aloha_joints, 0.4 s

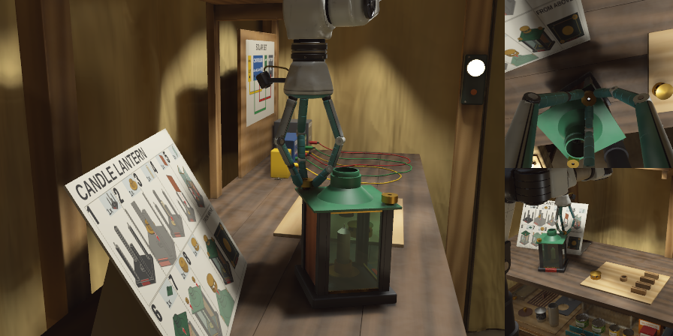R joints 91 11 -107 83 93 -73 -155, 608 49 184, 0 0 -100, -68 -74 0, 19, tips 0 -15 198, 14 8 199, -14 9 199. Torso joints 493. Camera 513 933 402, 21 -95 -22, -98 -21 0
[1.587, 0.184, -1.875, 1.453, 1.615, -1.273, -2.708, 0.11, 0.000, -0.015, 0.198, 0.014, 0.008, 0.199, -0.014, 0.009, 0.199, 0.493]

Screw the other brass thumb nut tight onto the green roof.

[1.613, 0.181, -1.899, 1.454, 1.647, -1.258, -1.756, 0.03, 0.000, -0.005, 0.195, -0.002, -0.001, 0.193, -0.001, 0.000, 0.194, 0.489]
